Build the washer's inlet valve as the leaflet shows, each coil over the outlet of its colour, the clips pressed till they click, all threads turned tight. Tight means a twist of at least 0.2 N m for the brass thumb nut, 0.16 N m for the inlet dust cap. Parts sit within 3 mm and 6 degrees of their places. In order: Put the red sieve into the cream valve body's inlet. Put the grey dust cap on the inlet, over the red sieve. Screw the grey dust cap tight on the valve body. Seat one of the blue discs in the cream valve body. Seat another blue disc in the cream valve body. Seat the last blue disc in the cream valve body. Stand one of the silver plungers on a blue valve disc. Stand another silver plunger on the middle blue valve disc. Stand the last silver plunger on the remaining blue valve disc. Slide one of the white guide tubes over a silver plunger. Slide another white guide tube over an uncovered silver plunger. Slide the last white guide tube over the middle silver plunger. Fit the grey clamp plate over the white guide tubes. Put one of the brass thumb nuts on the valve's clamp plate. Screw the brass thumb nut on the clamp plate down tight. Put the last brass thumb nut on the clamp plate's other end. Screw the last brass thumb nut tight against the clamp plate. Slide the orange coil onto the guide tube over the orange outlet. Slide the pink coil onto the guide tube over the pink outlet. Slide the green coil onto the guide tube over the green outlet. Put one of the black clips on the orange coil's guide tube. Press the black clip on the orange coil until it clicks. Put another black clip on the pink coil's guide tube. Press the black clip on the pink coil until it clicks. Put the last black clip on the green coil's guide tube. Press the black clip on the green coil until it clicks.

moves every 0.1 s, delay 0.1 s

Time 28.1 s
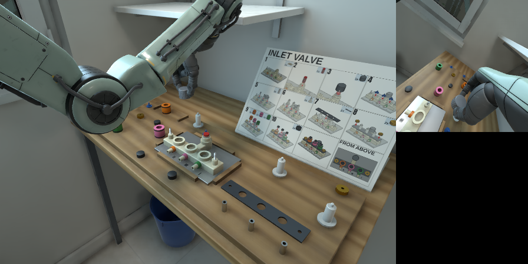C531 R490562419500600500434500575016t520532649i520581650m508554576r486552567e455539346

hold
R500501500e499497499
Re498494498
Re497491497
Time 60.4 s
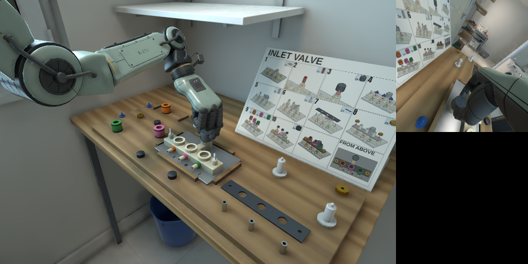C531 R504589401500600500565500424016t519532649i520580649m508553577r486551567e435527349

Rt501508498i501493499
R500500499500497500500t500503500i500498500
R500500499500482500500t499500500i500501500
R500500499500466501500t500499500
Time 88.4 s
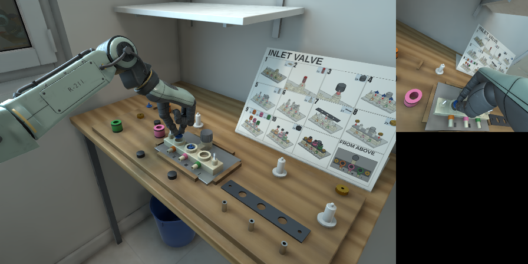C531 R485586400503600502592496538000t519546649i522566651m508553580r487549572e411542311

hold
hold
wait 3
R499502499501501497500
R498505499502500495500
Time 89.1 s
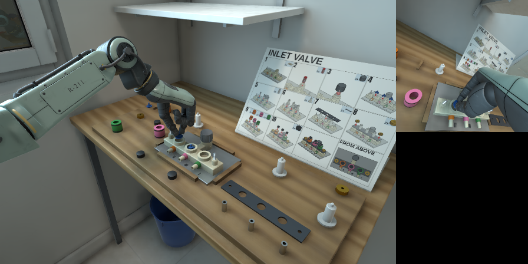C531 R485586400505600503593494537000t519546649i522566651m508553580r487549572e411542310

R497506500502500497500
R499504500
R500505500
R500506500t501505499i500494499r500501499
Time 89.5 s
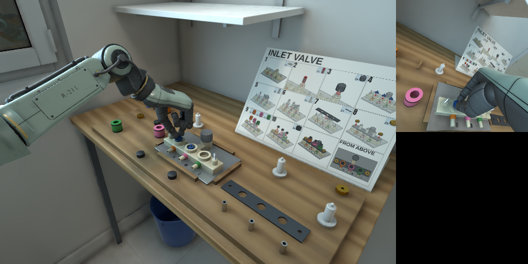C531 R484588400508600505592491537000t519546649i522566651m508553580r487549572e410542308

Rt500502500i500498500r500500499
Rt500499500i501500500r500499500
Ri500501500r500499501
Rt500499499
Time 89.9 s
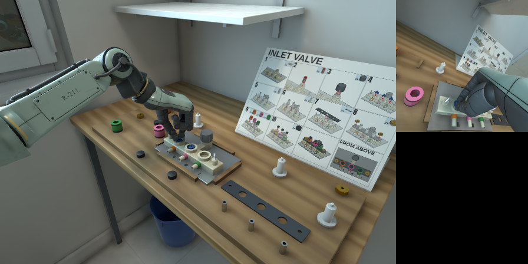C531 R484590400508600505592491537000t519544649i522565651m508553580r487549572e409542308

Ri499505500
Rt501499499i499510501
Rt500495500i498516500m500500503r500500502
Rt501493500i499513498m500499506r500500505
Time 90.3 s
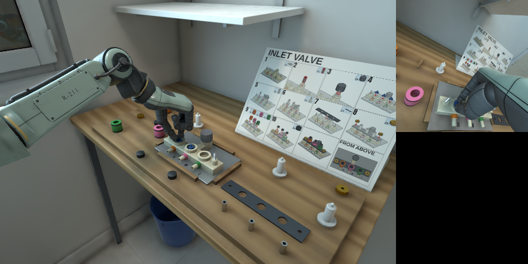C531 R484590400508600504592491537000t519543648i522568652m508553580r487549572e409542308

Rt500497500i500504497m500499506r500500505
Ri500498499m500500503r500500504
Rm500500503r500500503
R500498500
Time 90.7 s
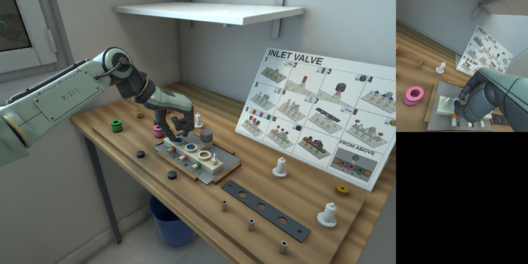C531 R484590400508600504592491537006t519539649i521575650m508552587r487549579e409542308

R500494500m500500502
R499487502500499500500
R497482507t500499500i500501500m500500501
R493480519499498501500
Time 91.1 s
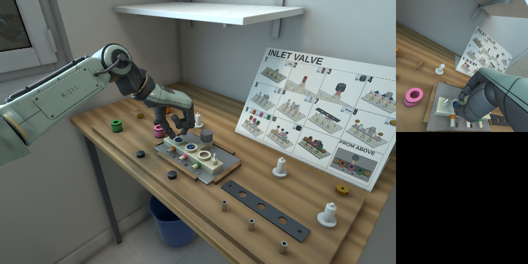C531 R484584401508600505592491538005t519539649i521574650m508552589r487549579e410542309

R488481531499498502500
R484488541499497501500
R481496546499497501500
R481501547499497502500
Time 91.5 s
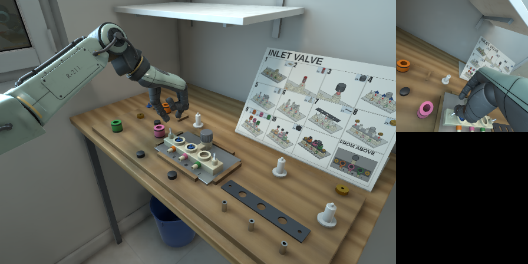C531 R477579415506600503591493542006t519538649i521575650m508552590r487549579e414541321

R481503547500497502500
R481504547500497501500
R481503547500497501500
R481503547500497501500
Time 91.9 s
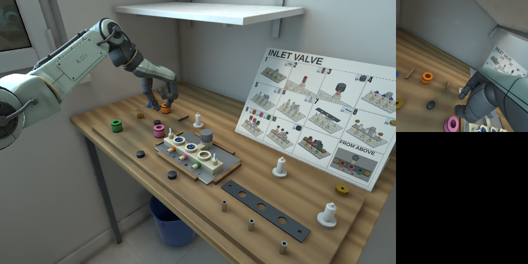C531 R467581438504600502589495546006t519538649i521575650m508552590r487549579e416536337

R481504546500498501500
R481504546500498502500
R482504546500497502500
R483505544500497501500
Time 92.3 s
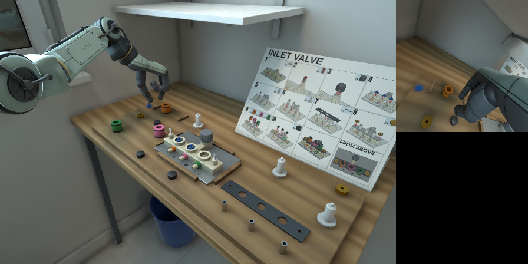C531 R457583459502600500587498549006t519538649i521575650m508552590r487549579e416528355

R484506541501497501500
R485509536501497501500
R488512530500498501500
R491513523500498501500
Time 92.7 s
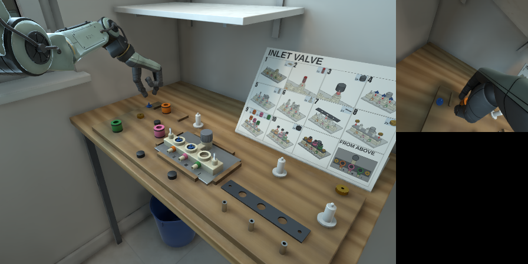C531 R450586473501600500585499552006t519538649i521575650m508552590r487549579e415516371

R495513514501498501500
R498512507
R500508502
R500504500
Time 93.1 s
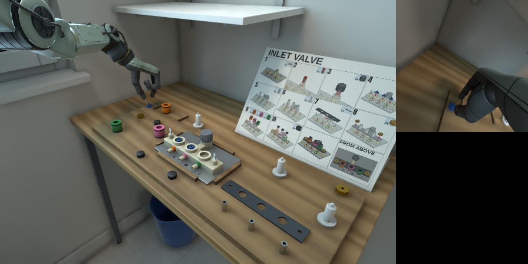C531 R448592479500600500584500554006t519538649i521575650m508552590r487549579e415510377

hold
R500501500
hold
hold
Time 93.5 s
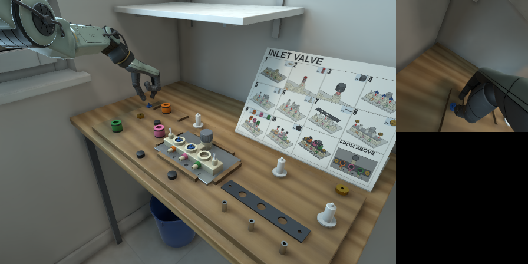C531 R448593479500600500584500554006t519538649i521575650m508552590r487549579e415510377

hold
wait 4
R500508499
R500515499
R500514500e501486511
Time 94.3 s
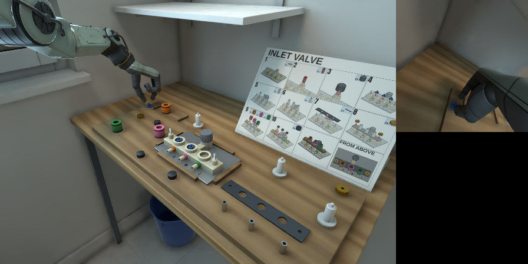C531 R448596479500600500584500554006t519538649i521575650m508552590r487549579e415509379

R500509501t500501500i500499500e501487510
Rt500505500i500496500
R500501500500499500500
Rt500504500i500496500
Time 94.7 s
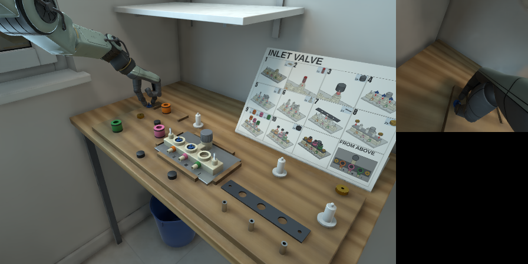C531 R448599479500600500584500555001t519542649i521571650m508552590r487549579e416505381

Rt500504500i501496500
Rt500504500i501496500
Rt500504500i501495500
Rt500504500i500496500
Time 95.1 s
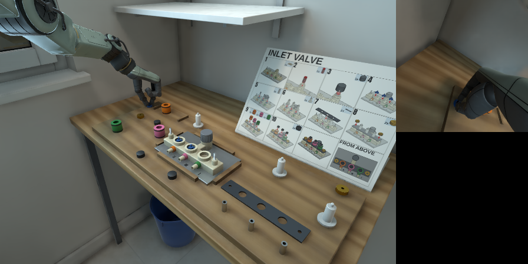C531 R448599479500600500584500555000t520545649i522567651m508552590r487549579e416505381

Rt500502499i500498499m500500499
R499500500t500504498i500496498m500500496r500500497
R500497500
R500492500t501506499i501494499m500500496r500500496
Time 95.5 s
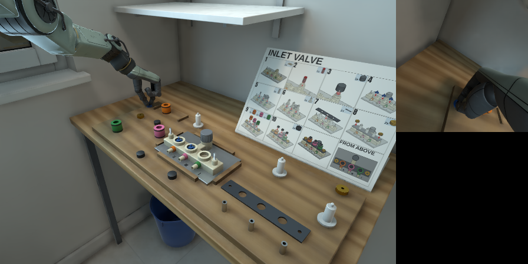C531 R448598479500600500584500555000t519546648i522566650m508552586r487549577e416506380

R501486499i501495499m500500496r500500497
R502480497m500500496r500500497
R504479491m500500497r500501497
R507480485
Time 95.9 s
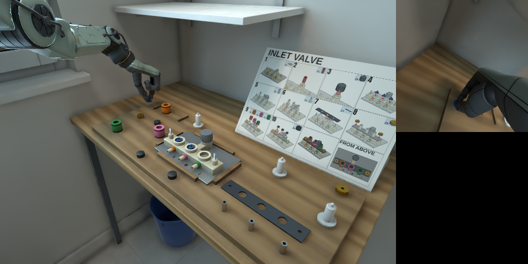C531 R449589476500600500584500555000t519547649i522566650m508552581r487550573e415513374

R509481482
R512484476500501499500
R516488468
R520492461
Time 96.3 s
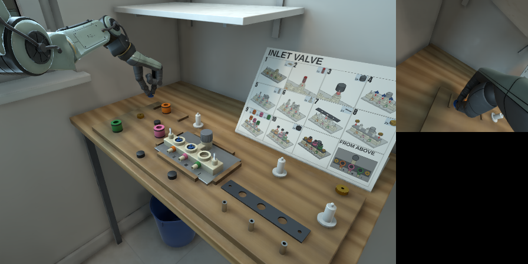C531 R455583467501600501584499554000t519547649i522566650m508552581r487550572e416523361

R523496456
R524500453
R524501453
R525501453500500499500
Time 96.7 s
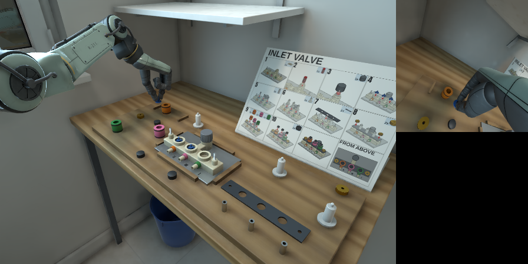C531 R466581447501600501584499554000t519547649i522566650m508552581r487550572e418533344

R524501453
R524501453
R524500453
R524500453
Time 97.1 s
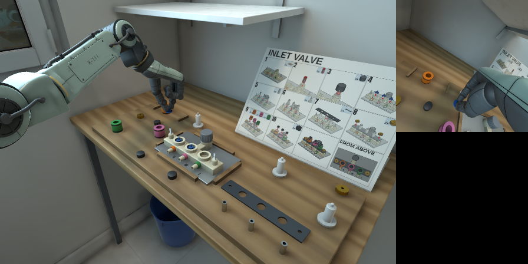C531 R479581424501600502584498554000t519547649i522566650m508552581r487550572e418538328

R524501454
R524501454
R524500453500500499500
R523500453
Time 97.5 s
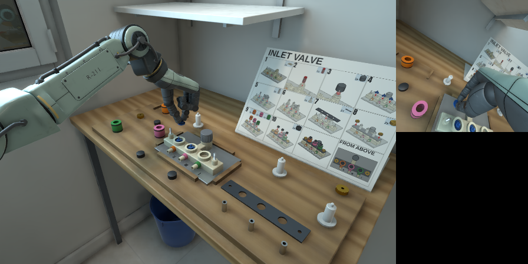C531 R490581403502600502584497554000t519547649i522566650m508552581r487550572e416541316

R523501453
R523503457
R520505463
R515508470499500499500
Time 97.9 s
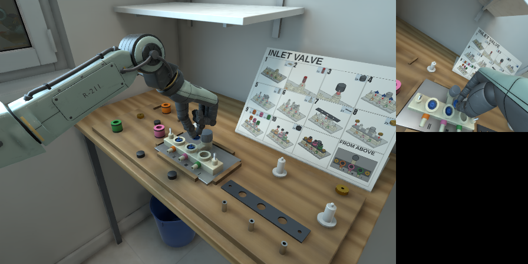C531 R500583387502600502584497554000t519547649i522566650m508552581r487550572e413542309

R510509480
R505508489
R502506496500501499500
R500504499
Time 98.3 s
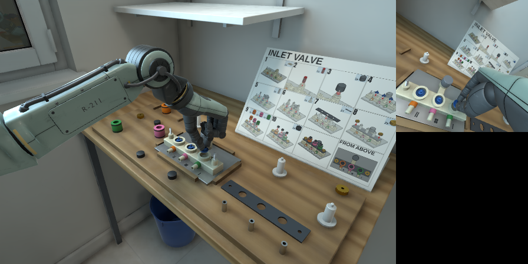C531 R503586381503600502584496554000t519547649i522566650m508552581r487550572e411542307

hold
hold
hold
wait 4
R500502499501500499500
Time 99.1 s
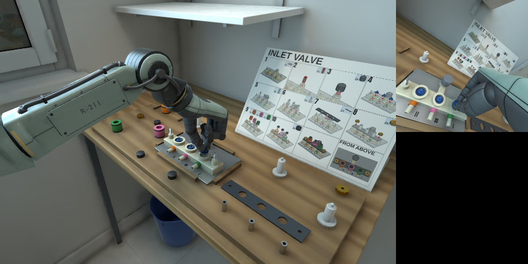C531 R503587381503600502584496554000t519547649i522566650m508552581r487550572e411542307

R499504499502500498500
R499505499
R500504500501500499500
R500505500
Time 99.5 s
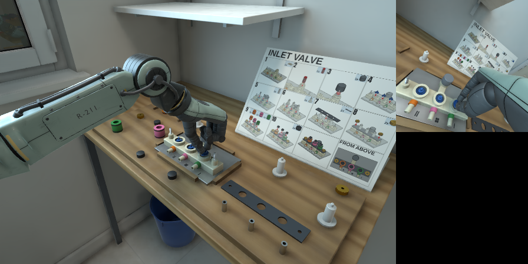C531 R503589381505600504584493554000t519547649i522566650m508552581r487550572e410542305

R500506500t501504499i500496499m500500499r500500499
Rt501501500i500499500
R500501500500499500500t500500499i500501500m500500501r500500501
Rt500499500m500500501r500500501
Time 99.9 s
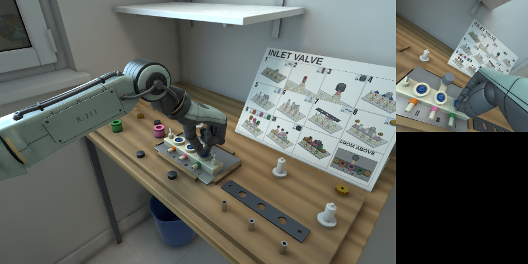C531 R503590381505600504584493554000t519546649i522568651m508552581r487550572e409542305

Rt500499500i500501500
Rt500499500i500501500
Rt500496500i500503500
Rt500492500i499506500m500500502r500499502
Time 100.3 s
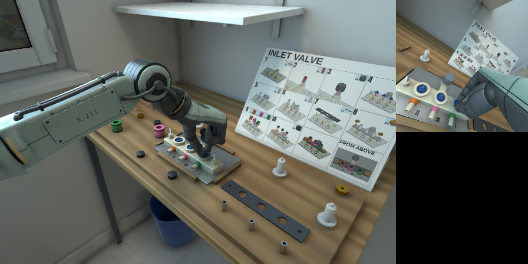C531 R503590381505600504584493554000t519544649i522569651m508553581r487550572e409542305

Rt500494500m500500503r500499504
Ri499503500r500499505
Rm500500503r500499504
Rr500500503
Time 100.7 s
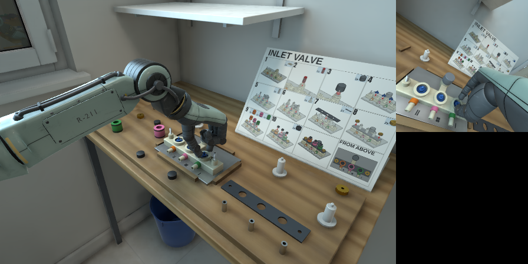C531 R503590381505600504584493554005t519538649i521574651m508552585r487548578e409542305

R499498500m500500503r500500502
R500494499m500500503
R502488496
R505484491500501501500m500500502
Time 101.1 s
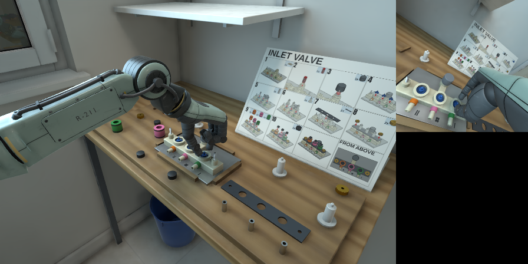C531 R503587380505600504584493555005t519538649i521574651m508552588r487548579e409542305

R511484479499501501500
R517486467499500501500t500499500i500501500
R520490461t501497500i500503500
R521495459499500501500
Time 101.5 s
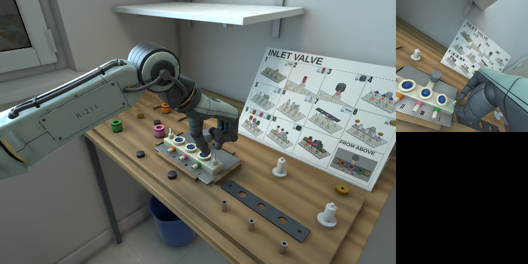C531 R511581365504600504584495554008t520537649i521575651m508552590r487548579e410542305

R521498458t500498500
R522500458499500501500
R522500458498500501500
R522500458
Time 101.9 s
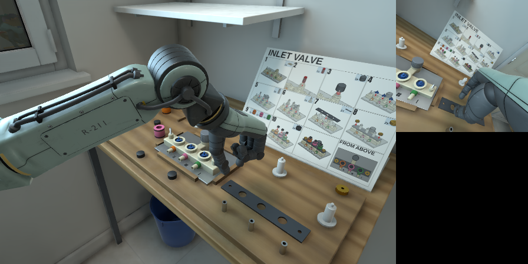C531 R522581346502600503584497554010t519535649i521577651m508552590r487548579e415542305

R522500458499500501500
R521501458
R521503458498500501500
R520507459
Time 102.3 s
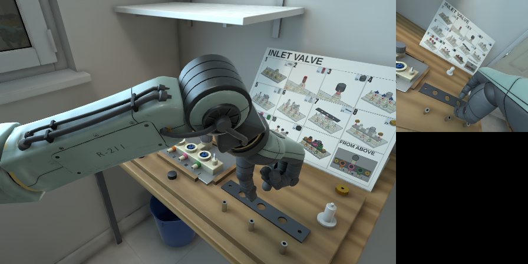C531 R532582328501600501584499555010t519535649i521577651m508552590r487548579e423541304

R518514465
R514519473499501501500
R508519484
R503516493
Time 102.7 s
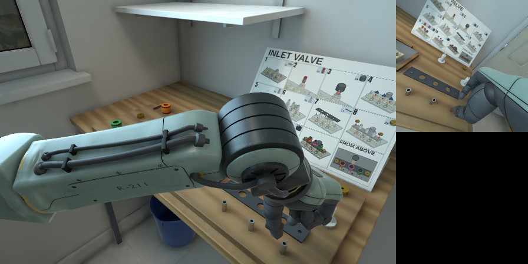C531 R538590318499600501584500554010t519535649i521577651m508552590r487548579e430539302

R501510498499500499500
R500504500
R499502500
hold
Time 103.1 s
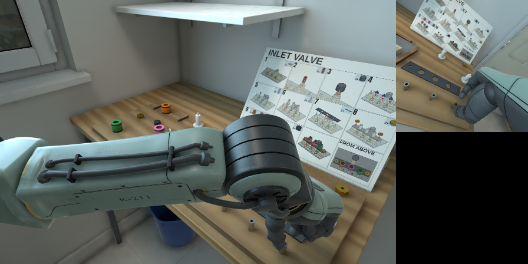C531 R538592317500600500584500554010t519535649i521577651m508552590r487548579e429539302

R500500500
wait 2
R500508501
R500515501
R499514500
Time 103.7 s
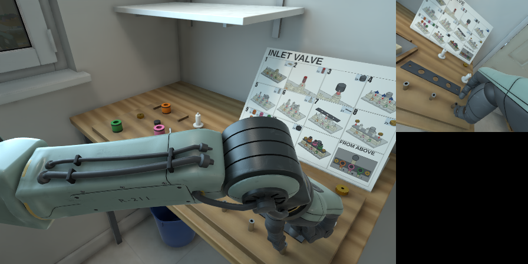C531 R538595318500600500584500554010t519535649i521577651m508552590r487548579e429539302

R499509500t500502500i500497500
R500505500t500506500i500493500
hold
Rt500505500i501493500
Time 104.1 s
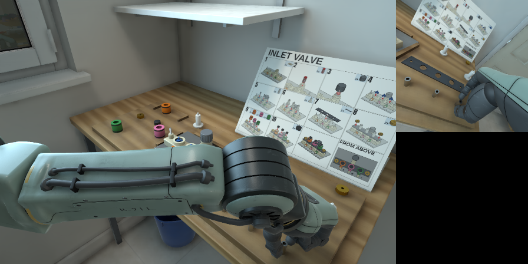C531 R538598318500600500584500554002t520540649i521571651m508552590r487548579e429539302

Rt500504500i501493500
Rt500505500
Rt500503499i501495498m500500499
Rt501505498i501494497m500500496r500500497
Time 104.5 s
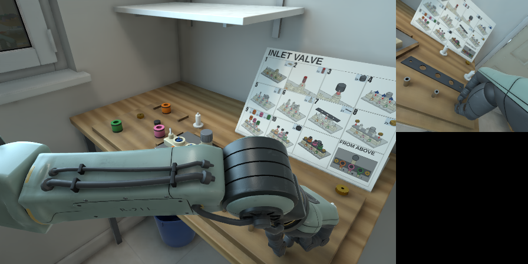C531 R538598318500600500584500554000t519542649i522568652m508552590r487548579e429539302

Rr500500496
Rm500500496
R500497500m500500496r500500497
R499494500m500500496r500500497
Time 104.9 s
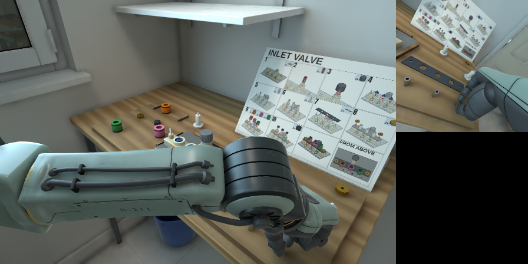C531 R538597318500600500584500554000t519542649i522567650m508553584r487548575e429540302

R500492500
R500490500m500500498r500501498
R499484502
R497480506
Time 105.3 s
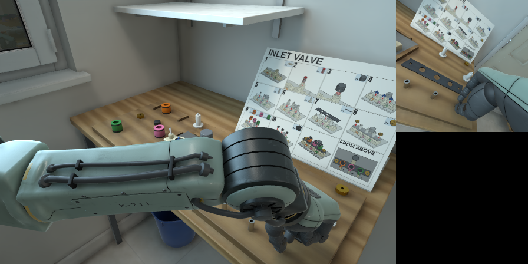C531 R538593318500600500584500554000t519542649i522567650m508553581r487549572e429540302

R491477517
R486476528
R482480535
R480486540501500500500
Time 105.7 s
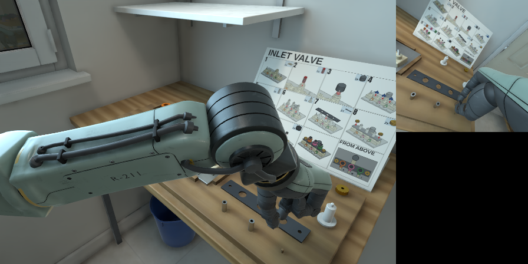C531 R533583327501600500584499554000t519542649i522567650m508553581r487549572e424541304

R479492542501500499500
R479495542
R479495542
R478495542501499500500
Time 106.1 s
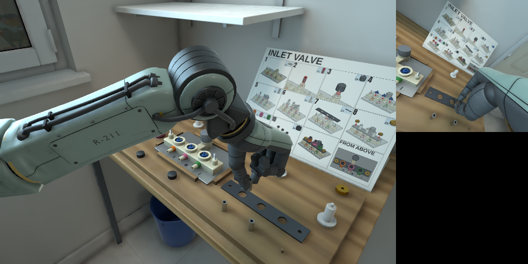C531 R521579347502600500584498554000t519542649i522567650m508553581r487549572e416542306

R479495543
R479496542501500499500
R479497542
R479499542
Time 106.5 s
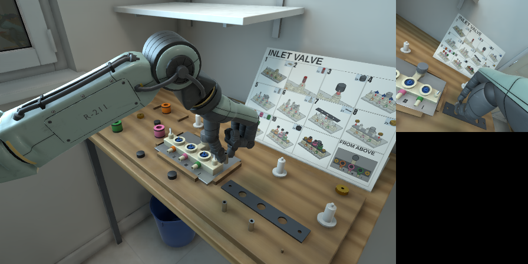C531 R511577366503600501584497554000t519542649i522567650m508553581r487549572e413542306

R481504538502500500500
R484509532
R489512521
R494512511
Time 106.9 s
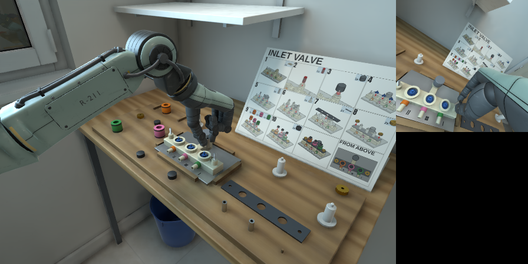C531 R504580379503600502584496554000t519542649i522567650m508553581r487549572e412542307

R497509504
R499505501
Rt502505499i500496499r500501499
R500500500500499499500
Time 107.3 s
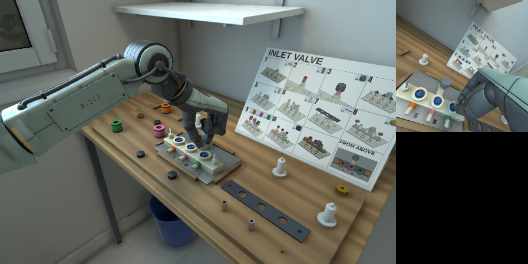C531 R503583381503600502584496554000t519542649i522567650m508553581r487550572e412542307

hold
hold
hold
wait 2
R501502499500501502500
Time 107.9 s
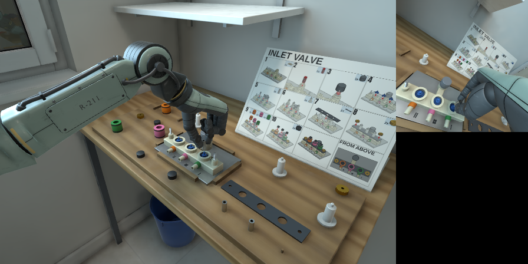C531 R503583381504600502584496555000t520542649i522568651m508553581r487550571e411542307

R501504499500501503500
R501505499500500502500
R501506500
R500507500
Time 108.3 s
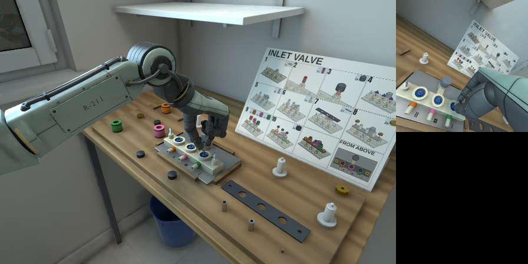C531 R503585381501600502584498554000t520542649i522568651m508553581r487550571e412542308

R500506500
R500504500
hold
hold
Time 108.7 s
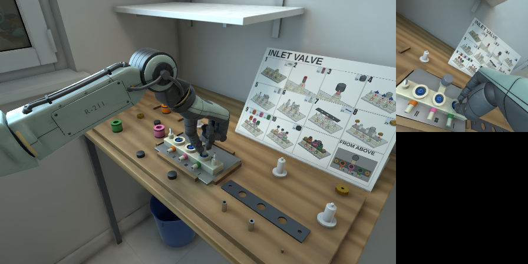C531 R503588381501600502584498554000t520542649i522568651m508553581r487550571e412542307

hold
Rt501502499i501497499
Rt500499500i500499500
Ri500501500
hold
